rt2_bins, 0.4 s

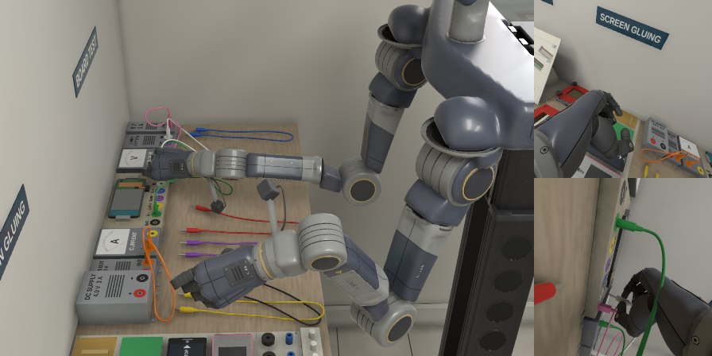R 640 -301 66, 38 -83 -40, 92 37 10, 0, tips 18 36 106, 19 56 108, 7 45 63, -10 43 56, -22 42 51. L 514 296 243, 50 -63 -59, -78 -62 0, 14, tips 17 -27 106, 17 -68 108, 6 -44 74, -10 -40 66, -21 -39 60. Base. Camera 430 1170 999, -3 -83 -55, -100 3 1

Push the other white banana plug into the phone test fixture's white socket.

0 130 123 122 128 128 128 255 128 128 128 128 128 128 128 128 128 128 128 128 128 128 128 128 128 128 128 128 128 217 128 128 128 128 128 128 128 128 128 128 128 128 128 128 128 128 128 128
